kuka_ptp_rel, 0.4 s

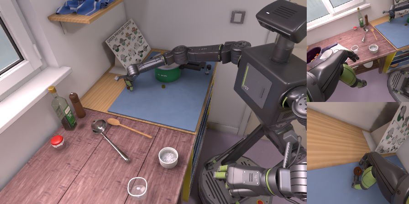R joints 76 41 -88 38 51 -71 86, 608 -547 8, 1 -1 -100, 20 -98 1, 22, tips 16 22 106, 16 74 107, 6 44 75, -10 40 67, -21 39 60. L joints 53 78 -21 101 112 -89 1, 399 352 284, -17 -29 -94, -86 50 0, 75, tips 15 -2 124, 24 -91 125, 6 -92 125, -10 -40 66, -21 -39 59. Torso joints 451. Base. Camera 670 592 877, -14 -73 -67, -96 25 -7

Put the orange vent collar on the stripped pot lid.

R: PTP_REL {A1 0.01, A2 0.03, A3 0.00, A4 0.06, A5 -0.01, A6 -0.03, A7 0.03}
R: GRIP(16.2)
R: SET_thumb({thumb_x 0.0, thumb_y 1.7, thumb_z 0.0})
R: SET_index({index_x 0.1, index_y -3.8, index_z -0.7})
L: GRIP(74.1)
